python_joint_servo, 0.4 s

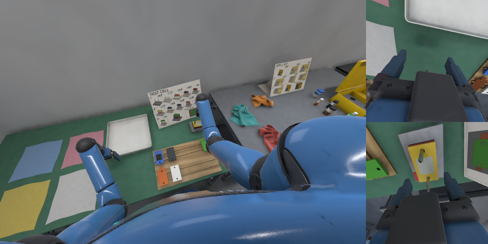R joints 9 30 68 -8 -99 -96, 595 -330 894, -4 -12 -99, 100 -7 -3, 77. L joints 17 9 102 0 -111 -18, 465 336 907, 0 0 -100, -1 -100 0, 94. Torso joints 741. Base. Head -17 54. Camera 100 -22 1657, 55 -17 -81, -30 -95 0
right.servo_j([0.165, 0.519, 1.190, -0.132, -1.730, -1.683])
right.gripper.move(0.077)
left.servo_j([0.305, 0.155, 1.779, 0.000, -1.931, -0.315])
left.gripper.move(0.094)
torso.move(0.741)
base.move(0.000, 0.000, 0.000)
head.move(-0.302, 0.951)

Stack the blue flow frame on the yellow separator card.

right.servo_j([0.125, 0.477, 1.369, -0.100, -1.873, -1.537])
head.move(-0.303, 0.951)
